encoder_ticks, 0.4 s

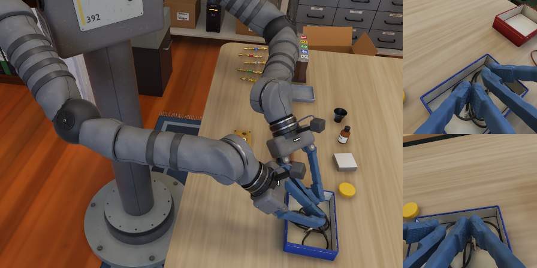R joints 58 -2 -56 52 -144 47 -18, 758 153 69, 55 58 -60, 72 -69 0, 0. L joints 52 36 -62 95 40 -74 -103, 720 187 72, 77 -3 -63, -4 -100 0, 0. Camera 976 -288 742, -59 39 -70, 54 84 1
2712,2021,1415,2636,410,2588,1839,0,2635,2457,1343,3134,2507,1206,880,0

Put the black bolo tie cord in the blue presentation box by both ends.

2740,1960,1443,2468,508,2521,1721,0,2640,2429,1331,3051,2479,1277,845,0
